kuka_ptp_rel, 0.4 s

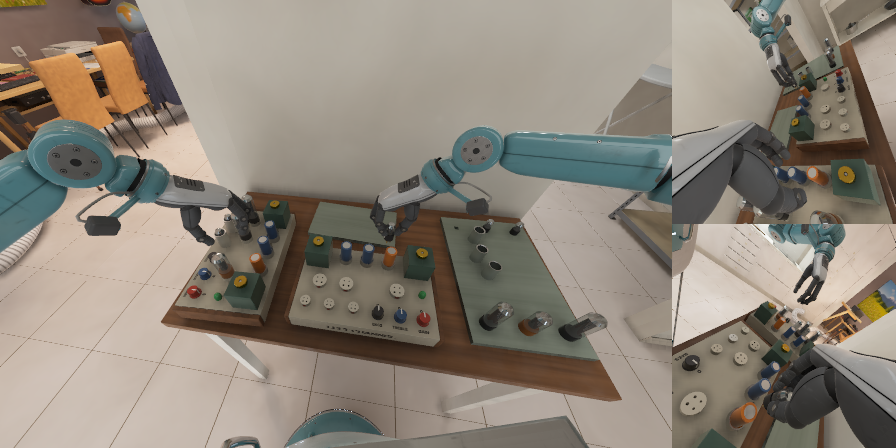R joints 105 54 -105 107 110 -47 -30, 468 -165 175, 0 -1 -100, 28 96 -1, 12, tips 15 32 124, 22 59 125, 4 59 125. L joints 70 53 -53 114 88 -74 -11, 460 175 215, 1 1 -100, -43 90 0, 45, tips 15 -17 124, 21 -77 125, 4 -77 125. Torso joints 315. Base. Head -6 47. Camera 145 -9 551, 68 -7 -73, -11 -99 0

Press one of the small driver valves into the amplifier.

R: PTP_REL {A1 -1.86, A2 -7.01, A3 2.25, A4 -2.26, A5 6.50, A6 -4.03, A7 -12.85}
R: GRIP(0.2)
L: PTP_REL {A1 0.08, A2 0.01, A3 0.04, A4 0.07, A5 0.03, A6 -0.07, A7 0.08}
L: GRIP(44.7)
